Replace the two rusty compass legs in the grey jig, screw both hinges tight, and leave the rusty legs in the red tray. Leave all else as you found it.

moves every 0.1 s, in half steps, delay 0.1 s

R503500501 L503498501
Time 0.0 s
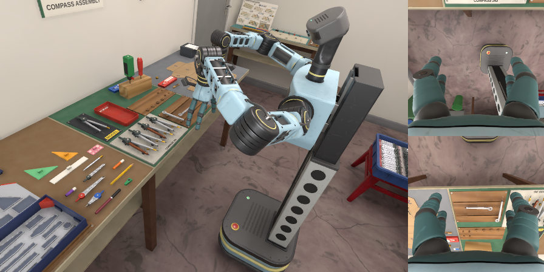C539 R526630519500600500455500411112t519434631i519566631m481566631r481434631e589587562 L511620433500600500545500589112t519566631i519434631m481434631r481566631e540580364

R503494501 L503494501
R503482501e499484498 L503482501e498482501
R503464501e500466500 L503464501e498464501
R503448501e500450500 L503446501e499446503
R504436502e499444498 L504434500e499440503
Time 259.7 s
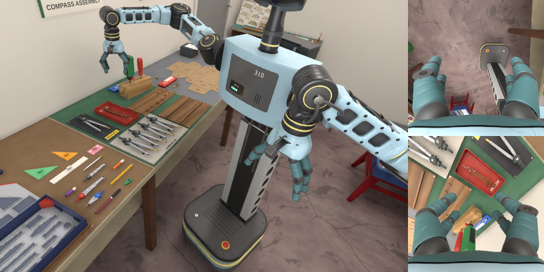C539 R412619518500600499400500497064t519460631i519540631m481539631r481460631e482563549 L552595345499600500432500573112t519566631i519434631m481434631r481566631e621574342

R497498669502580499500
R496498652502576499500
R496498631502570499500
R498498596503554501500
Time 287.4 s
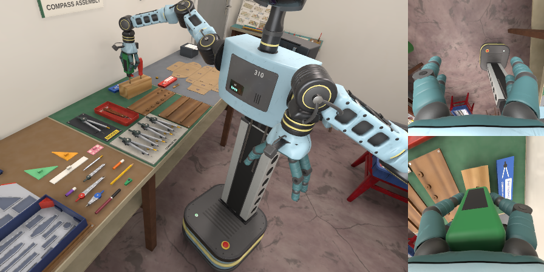C539 R414640564499600495428503569036t519476630i519528631m481505625r481484628e486562551 L552595345499600500432500573112t519566631i519434631m481434631r481566631e621574341

R503510498i501460481m501486491r501528484
R503504501i501460481m501486491r501527484
Ri501460481m501486491r501527484
Ri501460481m501486491r501527484
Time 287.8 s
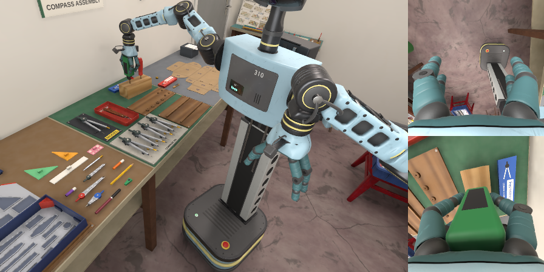C539 R414643564499600496428503569036t519476630i519528631m481505625r481484628e486563551 L552595345500600500432500573112t519566631i519434631m481434631r481566631e621574341

R504496500i501460481m501486491r501528484
Ri501460481m501486491r501528484
Ri501460481m501486491r501528484
R503498501t500513496i501479493m501493496r501515493
Rt500499500i500499500m500499500r500499500
Rt500498500i500502500m500502500r500498500
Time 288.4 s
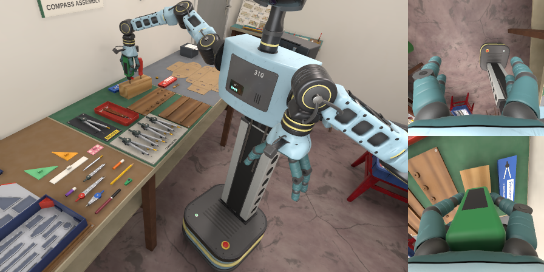C539 R414643564499600496428502569038t519475630i519529631m481506625r481483629e486563551 L552595345499600500432500573112t519566631i519434631m481434631r481566631e621574341

Rt500496500i500504500m500504500r500497500
Rt500490500i500510500m500519503r500486501
Rt500478501i500524499m500536505r500473502
Rt499462499i500539497m500559502r500463501
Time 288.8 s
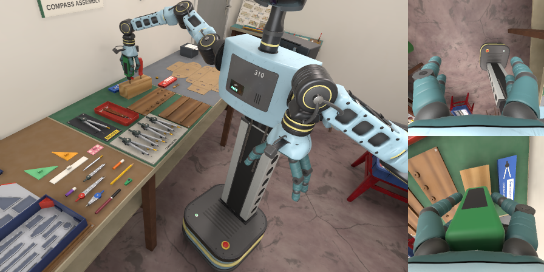C539 R414643564499600496428502569059t519464631i519538631m481520628r481471630e486563551 L552595345499600500432500573112t519566631i519434631m481434631r481566631e621574341

Rt499460496i500539495m500563495r500463501
Rt500480499i500530494m500533499r500475500
R503498501t500496500i500518493m500510499
R503492501504500500500t500505502i500508496m500495502r500495499
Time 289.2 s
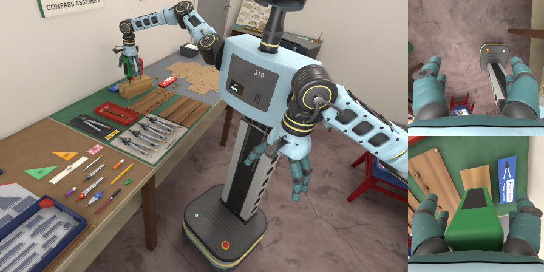C539 R414643564499600496428502569112t519430630i519578626m481571629r481436631e486563551 L552595345499600500432500573112t519566631i519434631m481434631r481566631e621574342

R502484499509500499500t500505502m500495502
R503468498i500495503r500499500
R503452498506500498500t500501501i500488506
R503434498i500487506
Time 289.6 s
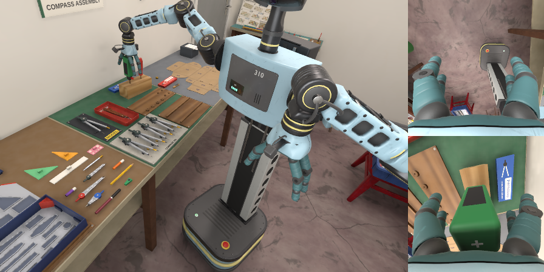C539 R414639563499600500428500569112t519435631i519577627m481566631r481434631e487561551 L552595345500600500432500573112t519566631i519434631m481434631r481566631e621574341

R501422497i500490504
R497420492i500494502
R493424485
R492436472
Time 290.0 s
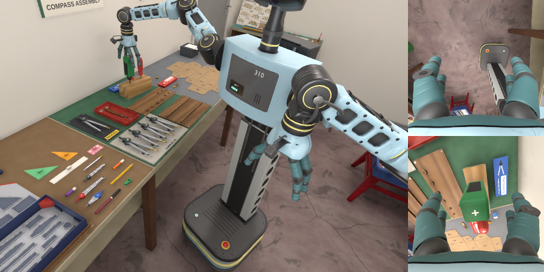C539 R414626562500600500428500569112t519434632i519567631m481566631r481434631e488558551 L552595345499600500432500573112t519566631i519434631m481434631r481566631e621574341

R492450458
R498466430
R505478404
R515486376
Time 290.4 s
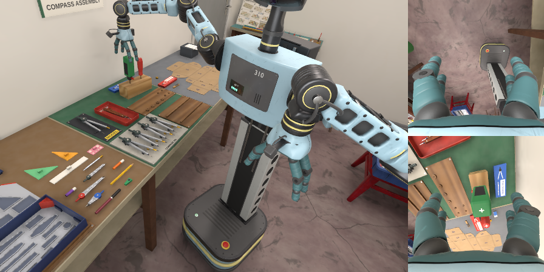C539 R412619552500600501428500569112t519434632i519566631m481566631r481434631e489555550 L552595345500600499432500573112t519566631i519434631m481434631r481566631e621574341

R524492356
R530496343
R532498339
R532500351
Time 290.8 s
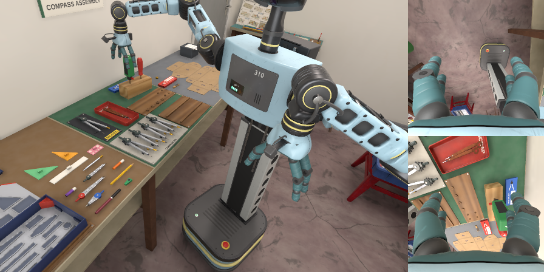C539 R416618527500600501428499569112t519434632i519566631m481566631r481434631e489553549 L552595345500600500432500573112t519566631i519434631m481434631r481566631e621574341

R528500370
R523500402
R516500433
R509500463
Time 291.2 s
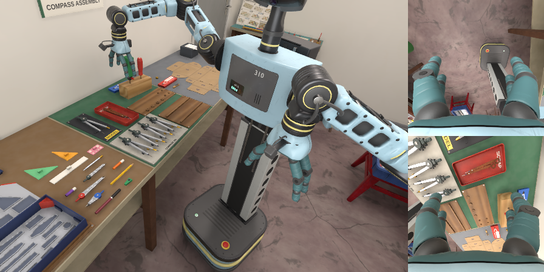C539 R420618509500600501428499569112t519434632i519566631m481566631r481434631e485554548 L552595345499600500432500573112t519566631i519434631m481434631r481566631e621574342

hold
hold
hold
hold
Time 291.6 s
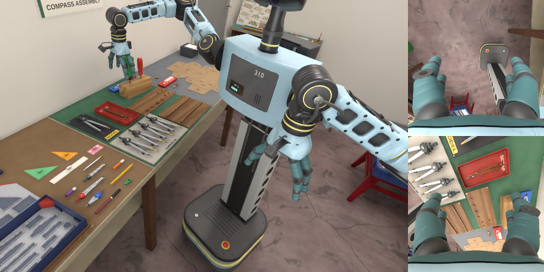C539 R420618507500600500428500569112t519434632i519566631m481566631r481434631e485554548 L552595345499600500432500573112t519566631i519434631m481434631r481566631e621574342

hold
hold
hold
hold
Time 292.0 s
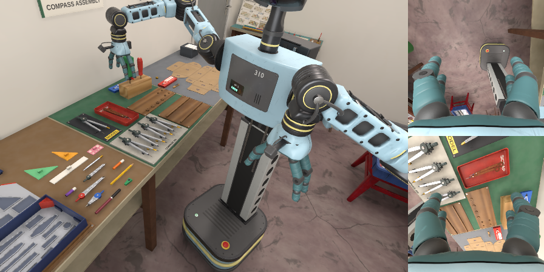C539 R420618507500600500428500569112t519434632i519566631m481566631r481434631e485554548 L552595345499600500432500573112t519566631i519434631m481434631r481566631e621574342

hold
hold
hold
hold
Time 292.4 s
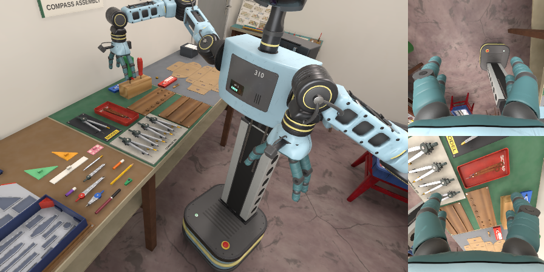C539 R420618507500600500428500569112t519434632i519566631m481566631r481434631e485554548 L552595345499600500432500573112t519566631i519434631m481434631r481566631e621574342

done
